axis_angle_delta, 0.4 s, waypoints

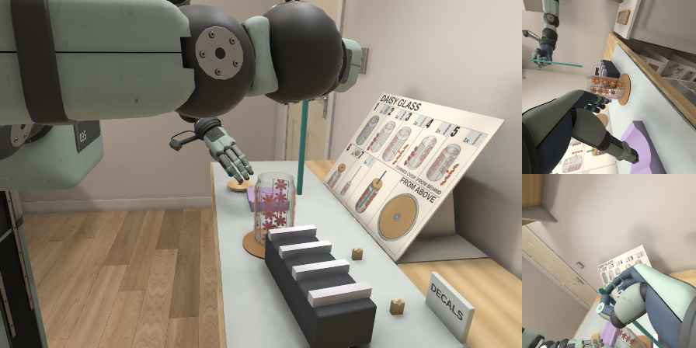R 475 -234 355, -17 99 -2, 98 17 -10, 0, tips 15 30 89, 16 44 91, 5 38 53, -8 36 47. L 412 65 92, 52 -10 -85, -16 96 -22, 81, tips 13 11 103, 18 -90 104, 3 -90 105, -11 -90 102. Base. Camera 342 -687 356, 16 93 -32, 99 -16 3

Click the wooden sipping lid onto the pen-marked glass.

right position: 0.0 0.0 0.0; thumb: 0.1 0.4 -0.2; index: 0.1 -0.6 -0.3; middle: 0.0 0.0 0.0; ring: 0.0 0.0 0.0
left position: 1.3 7.2 -1.6; rotation: -0.09 0.67 0.74 28.6; thumb: 0.0 0.0 0.0; index: 0.0 -0.1 0.0; middle: 0.0 0.0 0.0
base: 0.0 0.0 0.0
